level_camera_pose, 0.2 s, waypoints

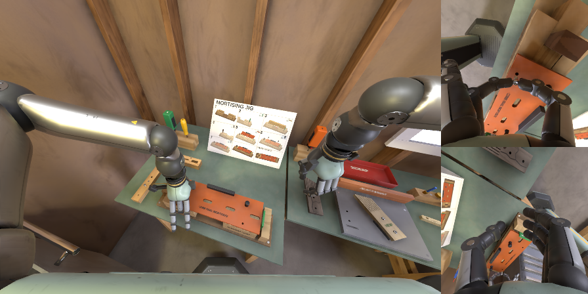R 289 437 243, 1 100 0, 28 0 -96, 30, tips 0 -25 145, 23 23 146, 0 23 146, -23 23 146. L -137 561 227, 1 100 -9, -3 9 100, 7, tips 0 15 129, 23 -96 135, 0 -10 131, -23 -92 138. Base. Camera 1523, 0 74 68, 100 0 0
R572609311501600500528500404030t500500500i500500500m500500500r500500500 L466640307501600491497509600007t500500500i500500500m500500500r500500500 B500500500

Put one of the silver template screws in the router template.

L466642307501600491496509600000t500498499m500503498r500497498 B501500500
